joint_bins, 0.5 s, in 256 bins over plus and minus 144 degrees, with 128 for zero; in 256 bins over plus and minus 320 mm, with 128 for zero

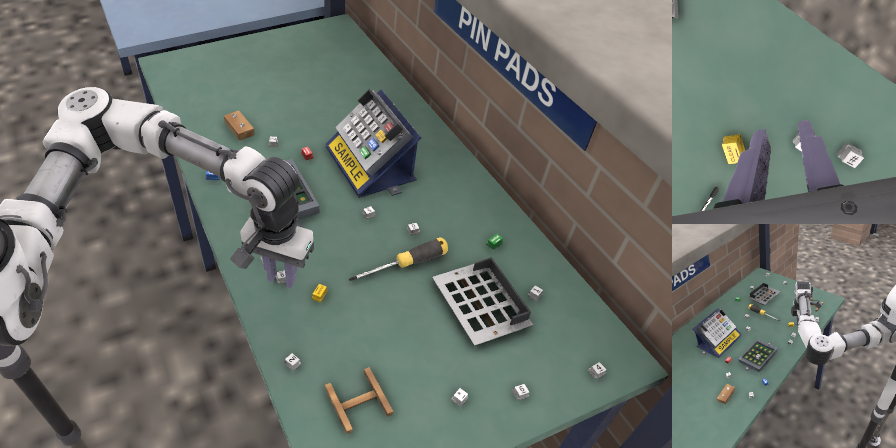R joints -74 95 85 121 -96 -91 78, 641 95 54, 1 0 -100, -82 57 -1, 26. Torso joints 630. Base. Camera 572 -576 913, 16 66 -73, 97 -23 1

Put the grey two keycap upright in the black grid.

142 128 129 131 129 128 128 60 128 128 128 128
